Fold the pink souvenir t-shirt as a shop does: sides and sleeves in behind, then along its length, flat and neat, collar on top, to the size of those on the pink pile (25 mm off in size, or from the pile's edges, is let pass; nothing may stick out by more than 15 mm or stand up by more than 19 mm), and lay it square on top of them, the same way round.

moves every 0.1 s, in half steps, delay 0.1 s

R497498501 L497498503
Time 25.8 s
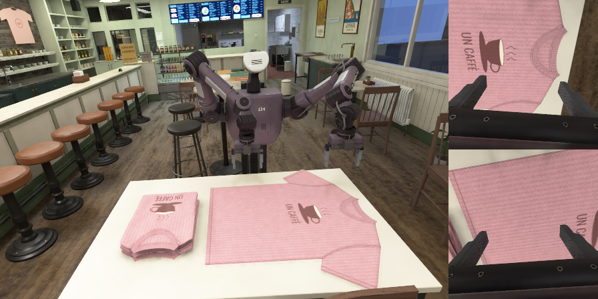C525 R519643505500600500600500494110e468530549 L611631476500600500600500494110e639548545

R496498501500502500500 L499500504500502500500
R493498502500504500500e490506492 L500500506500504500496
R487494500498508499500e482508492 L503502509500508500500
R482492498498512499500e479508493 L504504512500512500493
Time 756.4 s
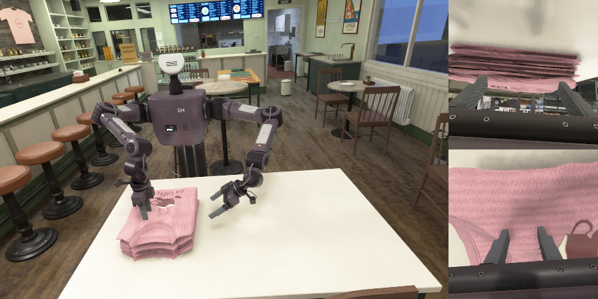C525 R411665458500600501499499600042e368572515 L476665464418558500500500400107e551594537

R500502500
R497506501
R499508502
R499510502
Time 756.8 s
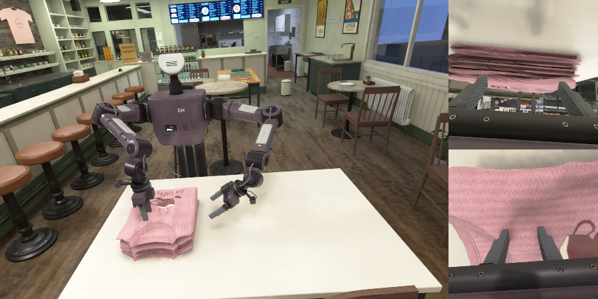C525 R412666457500600500499500600042e368572515 L476665464418558500500500400107e551594537

R499510504
R499510504
R499510502
R499512502
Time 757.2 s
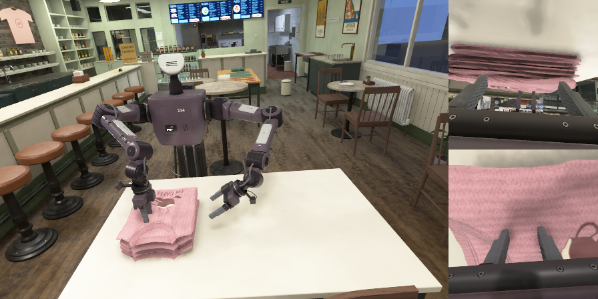C525 R412668457500600500499500600042e368574514 L476665464418558500500500400107e551594537

R501510504
R501510504
R499510504
R499512504
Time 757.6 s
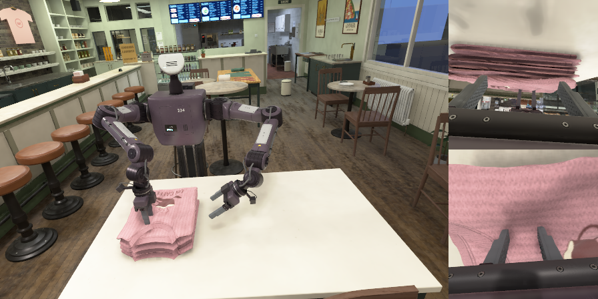C525 R412671457500600500499500600042e369575514 L476665464418558500500500400107e551594537

R499514504
R499516504
R499498504
hold
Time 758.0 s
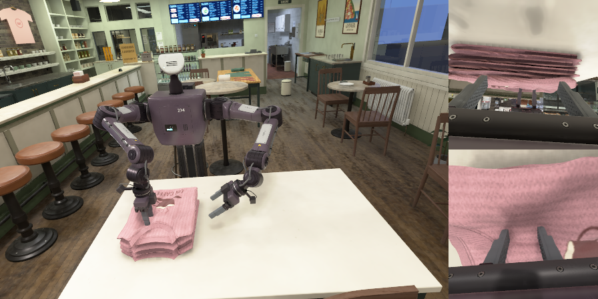C525 R412671457500600500499500600042e369576514 L476665465418558500500500400107e551594537

hold
hold
hold
hold
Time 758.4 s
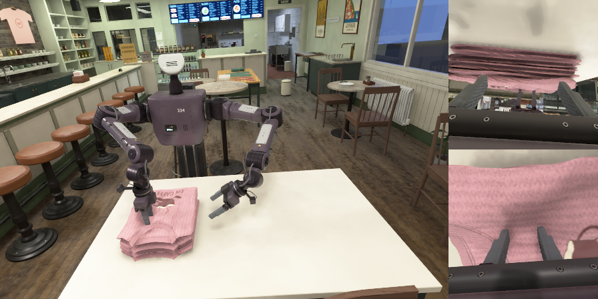C525 R412671457500600500499500600042e369576514 L476665464418558500500500400107e551595537

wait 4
R499504504
R499506504
R499508504
hold
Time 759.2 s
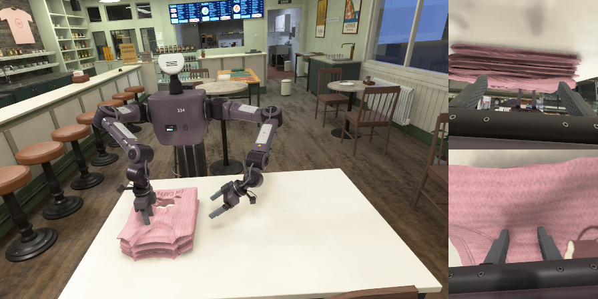C525 R412671457500600500499500600042e369576514 L476665464418558500500500400107e551594537

hold
R499508504
hold
R499508504
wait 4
R499502504
R499492504
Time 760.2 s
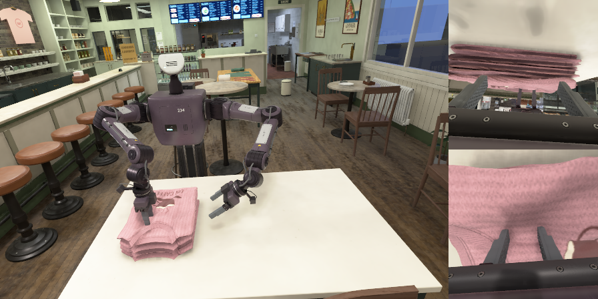C525 R412671457500600500499500600042e369576514 L476665464418558500500500400107e551595537

R499480504
R497468503500500500510
R496462505
R493462508498500499526
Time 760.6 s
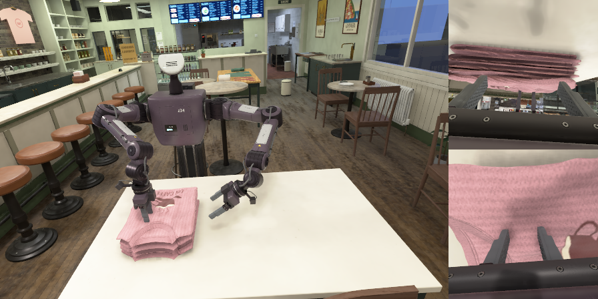C525 R412666457500600500499500600042e368574514 L476665464418558500500501400107e551595537

R485464514
R477466518500502500526
R472472522
R470476526500500500506
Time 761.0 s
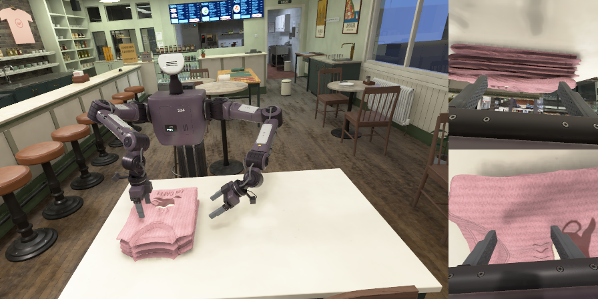C525 R409659460500600499500501600082e364569516 L476665464418558500500500400107e551594537

R476484522
R482490515
R489496509
R494498504
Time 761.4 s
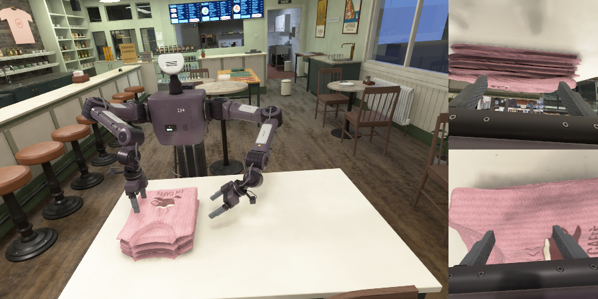C525 R405656464500600499499501600088e357567519 L476665464418558500500500400107e551594537

hold
hold
R494498494
R487498483
R482498473
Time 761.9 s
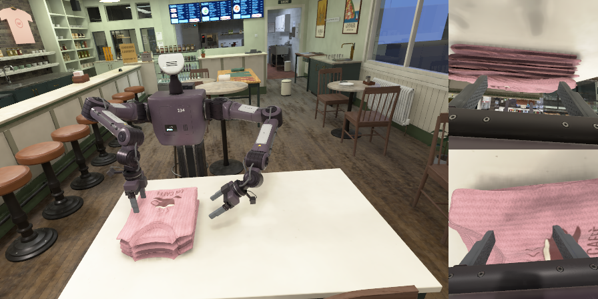C525 R404656463500600499499501600088e357567519 L476665464418558500500500400107e551595537

R480498466503500499500
R477498461
R476498463
R480498470
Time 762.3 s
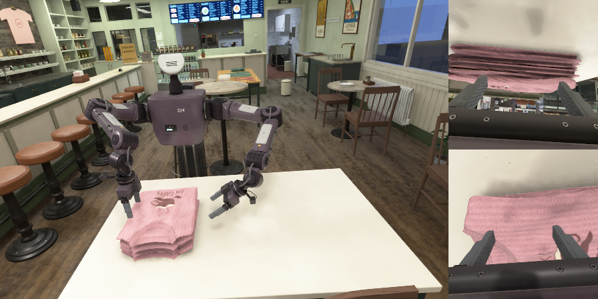C525 R400656455500600501500499600088e361568517 L476665464418558500500500400107e551595537

R485498480
R492498491
hold
hold
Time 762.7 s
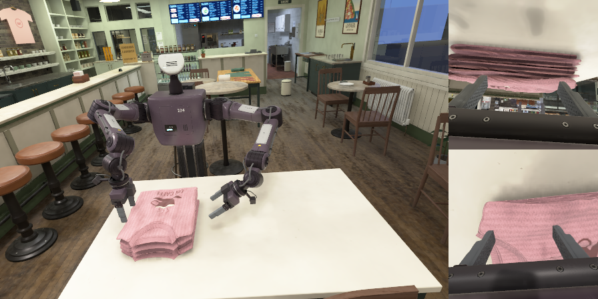C525 R397655450500600501499499600088e364569516 L476665464418558500500500400107e551594537

hold
R492498499500500500496
R485500493500500500485
R479502487
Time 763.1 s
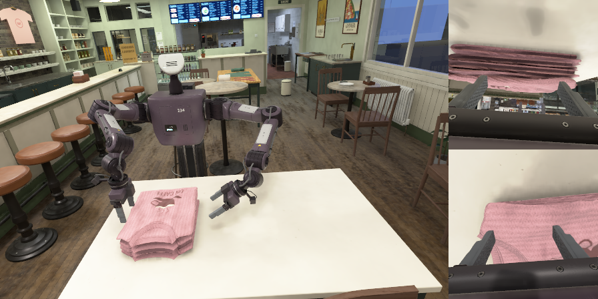C525 R396655449500600501499499600088e364569516 L476665464418558500500500400107e551594537

R472502482498500499468
R465506478
R461508477500500500461
R463512477
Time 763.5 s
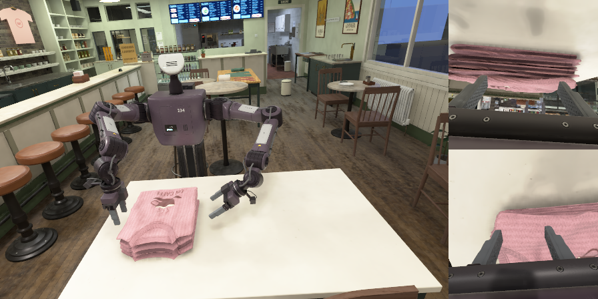C525 R390657444500600500499500600057e366571515 L476665464418558500500500400107e551594537

R469514479498500499474
R473518485e519518494
R476520490499500502496e523522493
R480524491
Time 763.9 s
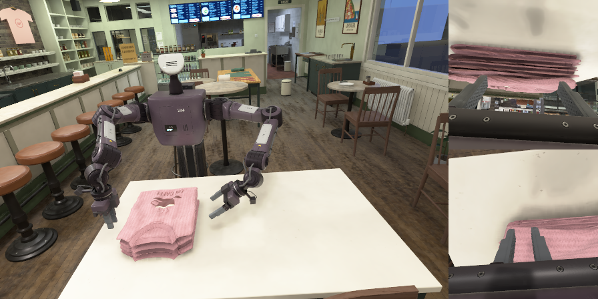C525 R384660439500600500499500600022e369575514 L476665464418558500500500400107e551594537

R483532494498500499500
R486540498
R490542499
R499536502
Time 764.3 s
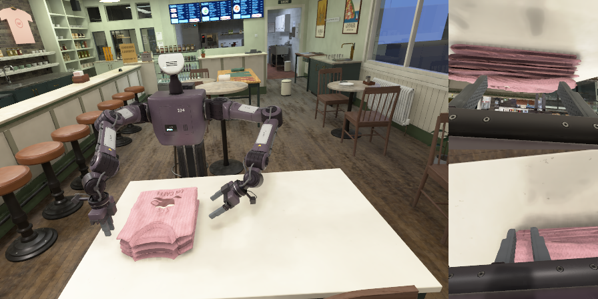C525 R380668437500600500499500600022e371581513 L476665464418558500500500400107e551594537

R507526504
R508516507
R508510507
R511504506
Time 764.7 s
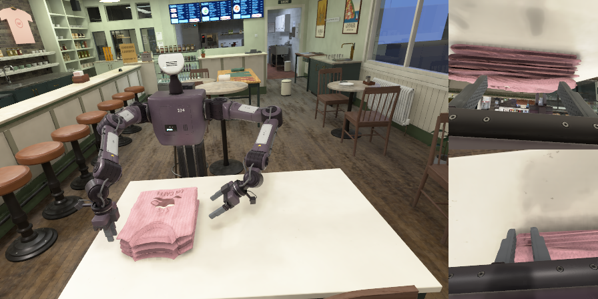C525 R382673437500600500499500600022e372585512 L476665464418558500500500400107e551594537

R515500505
R517498506
R515500507
R515500507
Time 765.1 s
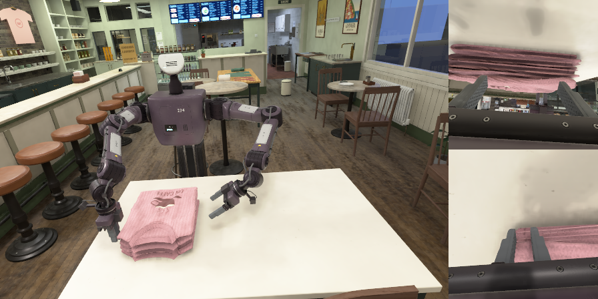C525 R386674437500600500499500600022e375586512 L476665464418558500500500400107e551594537

R515498507
R513498506
R513500506
R510500508
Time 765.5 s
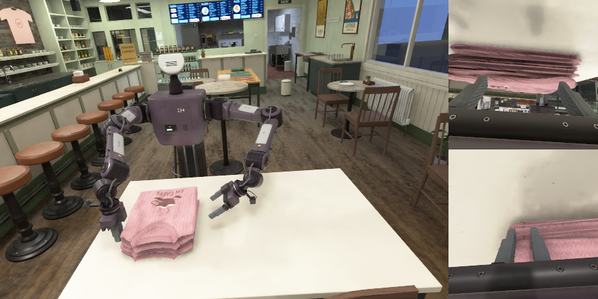C525 R389674436500600500499500600022e377586512 L476665464418558500500500400107e551594537

R512500508
R512500508
R508500507
R504498508
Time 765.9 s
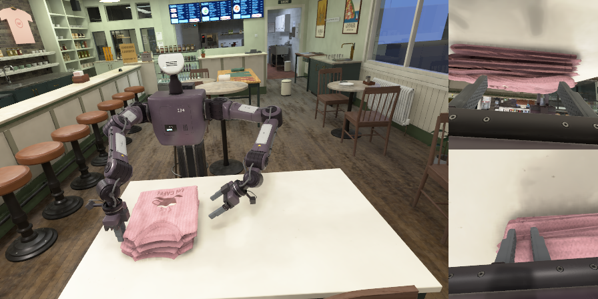C525 R392674437500600500499500600022e379587512 L476665464418558500500500400107e551594537

R504498508
hold
R500500506
R500500506
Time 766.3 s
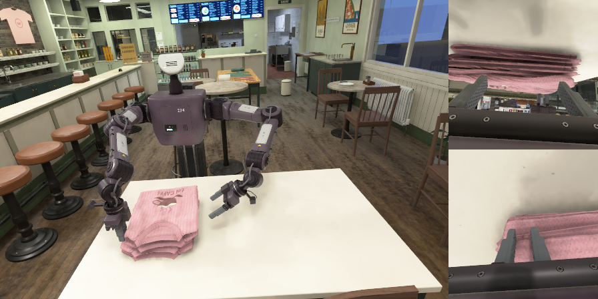C525 R393674437500600500499500600022e379587512 L476665464418558500500500400107e551594537

hold
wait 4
R492498506
R483498507
R474494508
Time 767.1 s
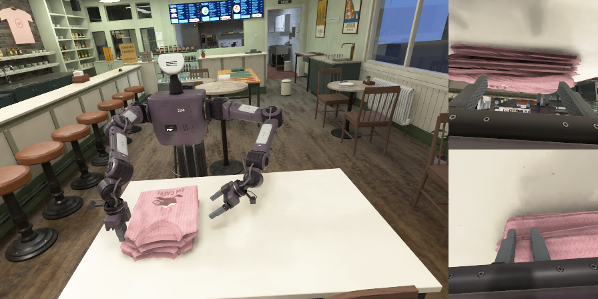C525 R392674437500600500499500600022e379587512 L476665464418558500500500400107e551594537

R470490509500500500511
R472480508
R478470510500500500524
R484460510
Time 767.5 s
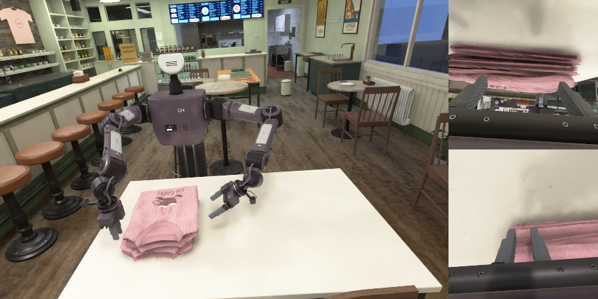C525 R387671437500600500499500600022e375584512 L476665464418558500500500400107e551594537

R489458513502500501540
R499460515500500500528
R510466516500502500531
R517470518
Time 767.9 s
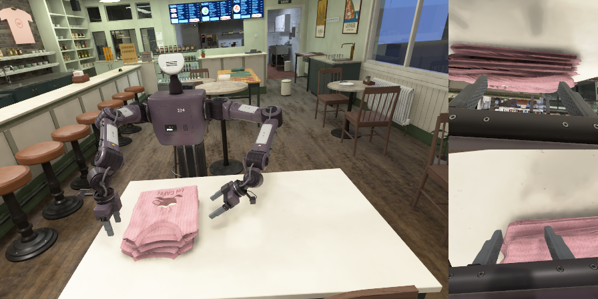C525 R386662439500600500499500600070e371578513 L476665464418558500500500400107e551594537

R529474522500500500517
R530478523
R531482521501500498505
R526488517
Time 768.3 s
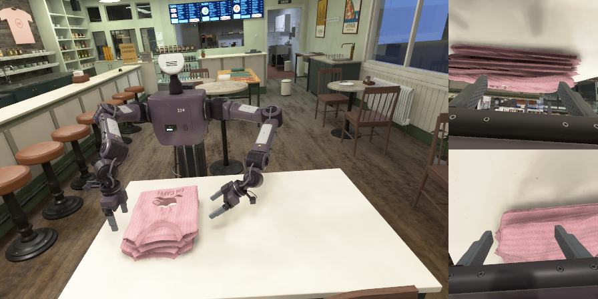C525 R392657442500600500499500600099e370573514 L476665464418558500500500400107e551594537

R517494512500500500500
hold
R500498506
hold
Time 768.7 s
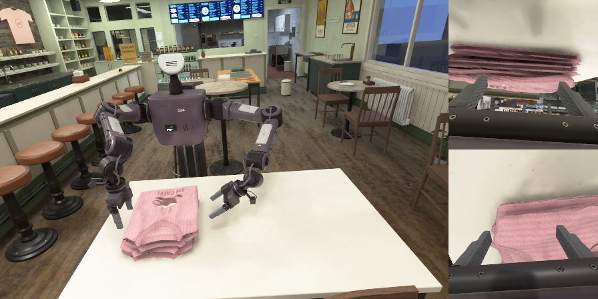C525 R396656444500600500499500600099e371572514 L476665464418558500500500400107e551594537

hold
L497496503499500497500
L497492501499500496500
L497488501501500492500
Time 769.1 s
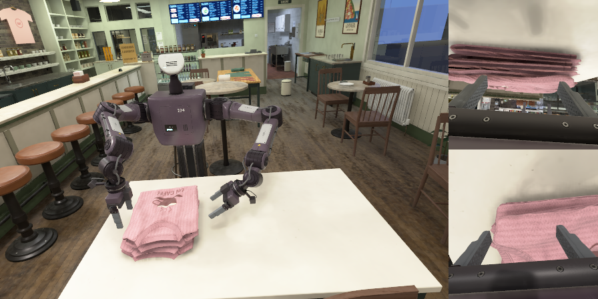C525 R396656444500600500499500600099e370572514 L476665464419559500500500400107e551594537

L495486503500500487500
L491484501499500485500
L491480501500500481500
L489478501501500477500
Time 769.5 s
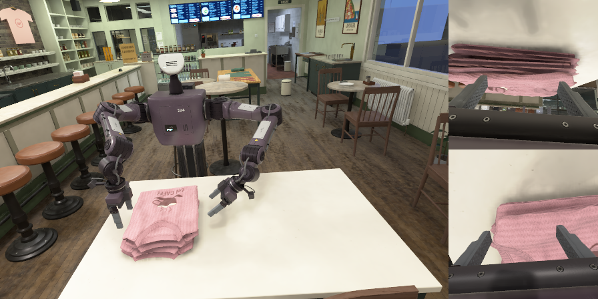C525 R396656444500600500499500600099e370572514 L475662464425566500500500400107e551592537

L487476500500500475495
L483478501500500475500
L483480501500500475493
L483484501500500475500
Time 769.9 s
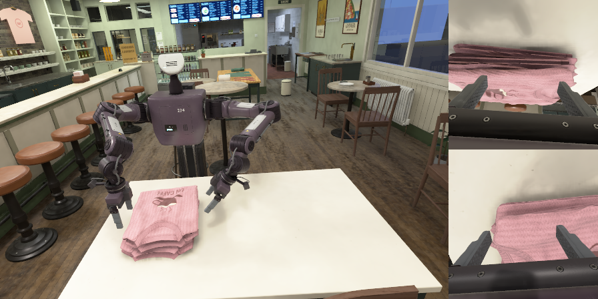C525 R396656444500600500499500600099e370572514 L472657464439579500501500400104e548586533

L481484500500500475500
L481488500500500475500
L481492500500500475500
L479494499500500475500
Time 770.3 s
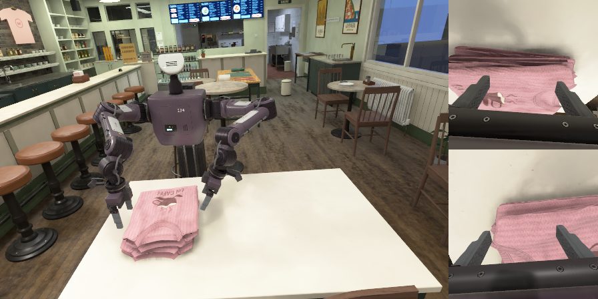C525 R396656444500600500499500600099e371572514 L469655463455589500501500400100e542581527

L477494501500500475500
L475494500500500475500e444470465
L473494499500500475500
L468494500500500475500
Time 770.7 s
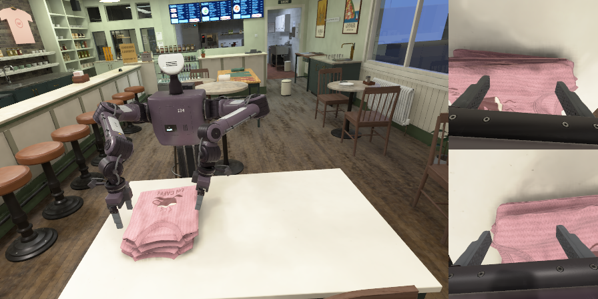C525 R396656444500600500499500600099e371572514 L464654462473596500501500400100e532575520

L468496500500500475500e427470467
L471496499499500477500e423466472
L472496501499500479500e429472479
L476498503499500483500e438482484
